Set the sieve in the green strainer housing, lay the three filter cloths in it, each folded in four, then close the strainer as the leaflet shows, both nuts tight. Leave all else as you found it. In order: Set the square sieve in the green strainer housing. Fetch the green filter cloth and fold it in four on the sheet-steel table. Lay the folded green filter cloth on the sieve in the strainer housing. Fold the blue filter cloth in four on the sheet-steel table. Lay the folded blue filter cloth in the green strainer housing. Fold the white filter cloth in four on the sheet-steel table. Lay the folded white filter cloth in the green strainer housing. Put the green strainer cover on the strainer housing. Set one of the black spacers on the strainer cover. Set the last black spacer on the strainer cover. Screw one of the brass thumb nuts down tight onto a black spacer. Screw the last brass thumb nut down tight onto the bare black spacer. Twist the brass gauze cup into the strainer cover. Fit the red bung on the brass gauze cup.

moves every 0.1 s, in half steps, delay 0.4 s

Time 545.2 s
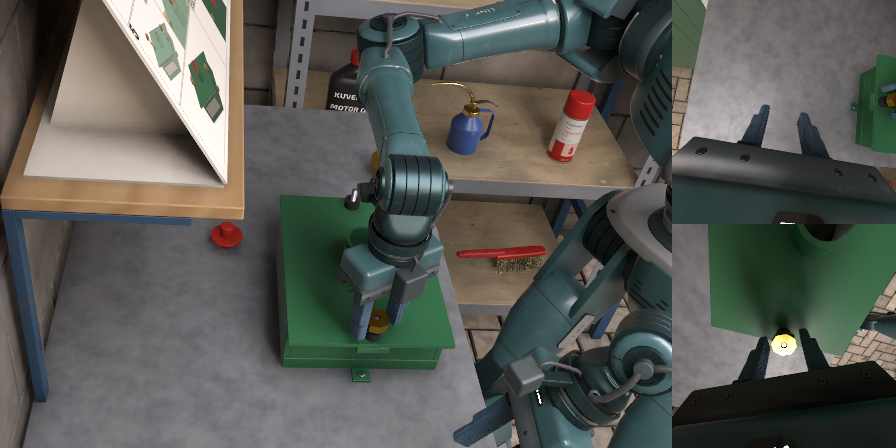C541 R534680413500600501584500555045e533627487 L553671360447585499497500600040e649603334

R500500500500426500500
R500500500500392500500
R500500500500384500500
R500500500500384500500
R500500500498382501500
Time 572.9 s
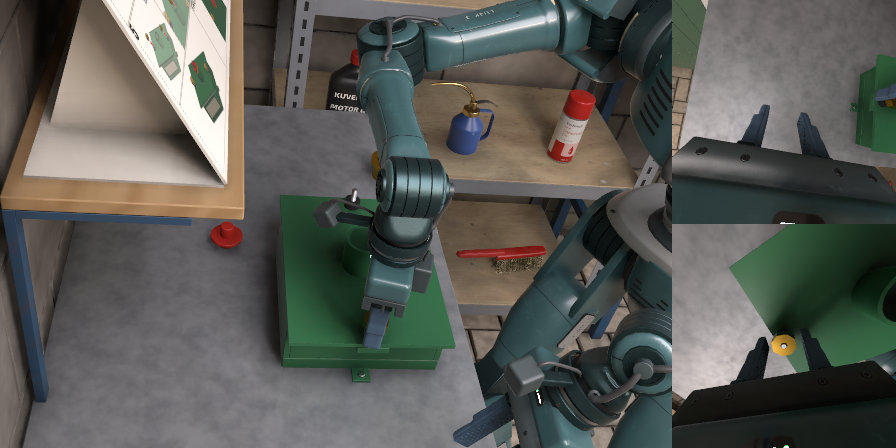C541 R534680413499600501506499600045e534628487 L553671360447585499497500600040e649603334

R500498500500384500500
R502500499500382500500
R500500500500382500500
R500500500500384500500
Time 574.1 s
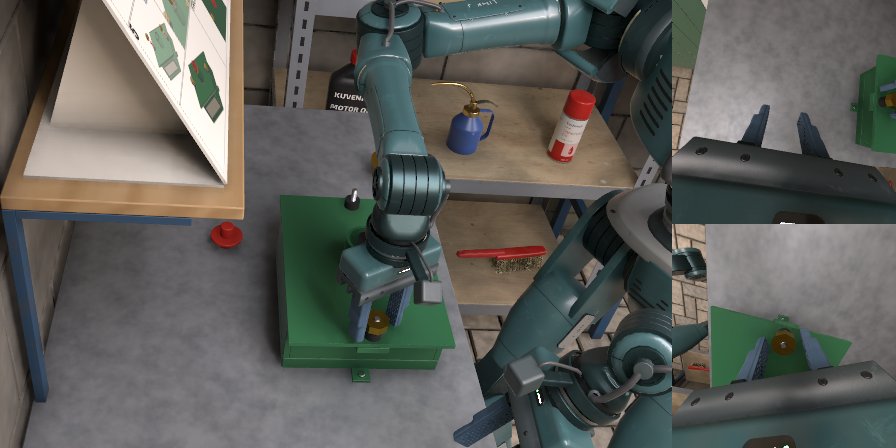C541 R534680412501600499416500445045e532623488 L553671360447585499497500600040e649603334

R500500500500500500495
R500500500500500500495
R500500500500500500495
R500500500500500500495
R500500500500500500495
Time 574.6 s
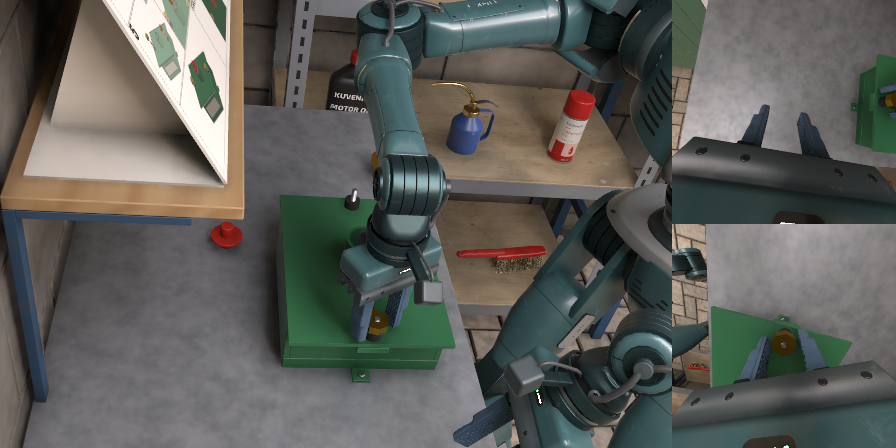C541 R534680413501600499416500445040e532623488 L553671360447585499497500600040e649603334

R500500500500500500495
hold
R500500500500500500495
hold
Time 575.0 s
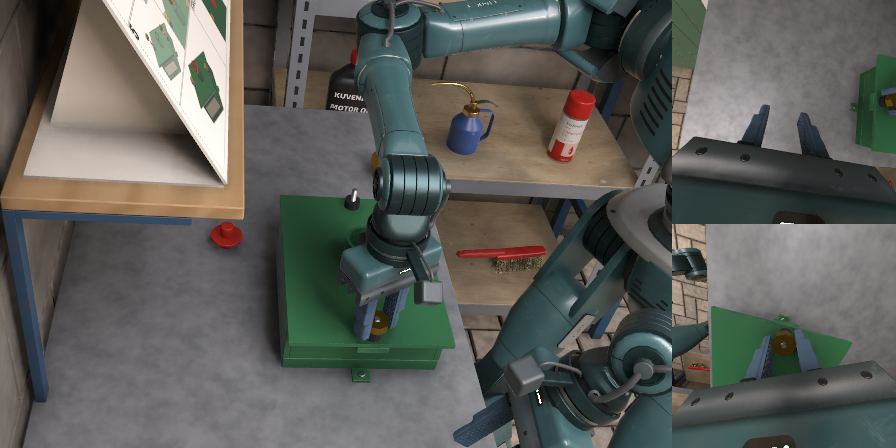C541 R534680413501600499416500445030e532623488 L553671360447585499497500600040e649603334

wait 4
R500500500500518500500
R500500500500550500500
R500500500500572500500
R500500500500578500500
R500500500500578500500
R500500500500578500500
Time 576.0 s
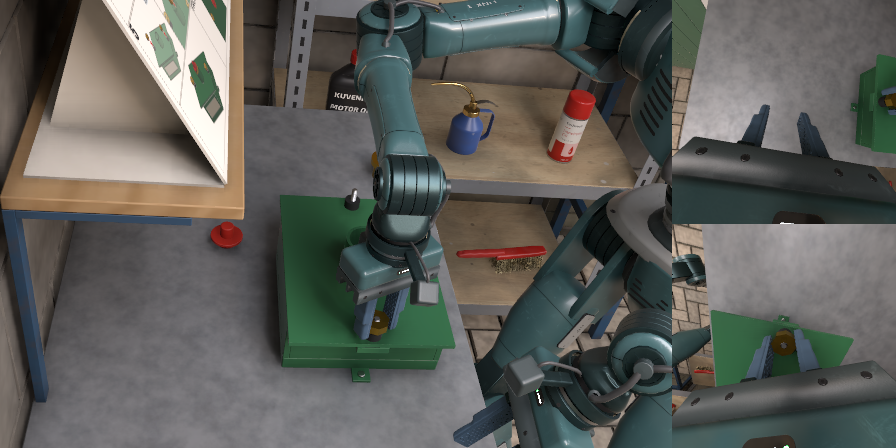C541 R534680413500600499411500455029e532623488 L553671360447585499497500600040e649603334

R500500500500578500500
R500500500500578500500
R500500500499578498500
R500500500499578498500
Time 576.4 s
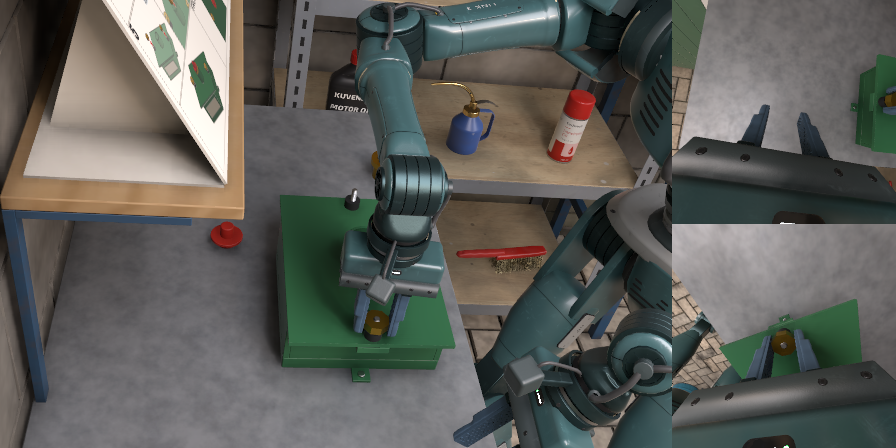C541 R534680412499600499401500512029e532624488 L553671360447585499497500600040e649603334

R500500500500578500500
R500500500500578500500
R500500500500578500500
R500500500500578500500
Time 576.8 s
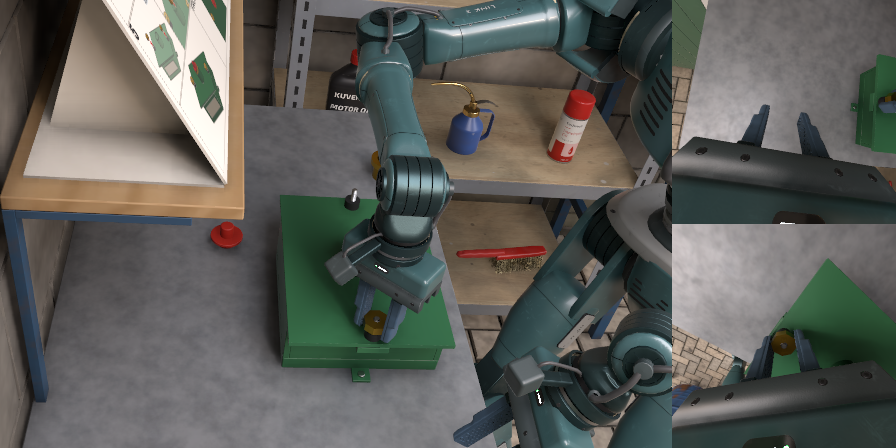C541 R534681413499600499425500566029e533626488 L553671360447585499497500600040e649603334

R500500500499580498500
R500500500500568500495
R500500500500548500500
R502500499499532498500
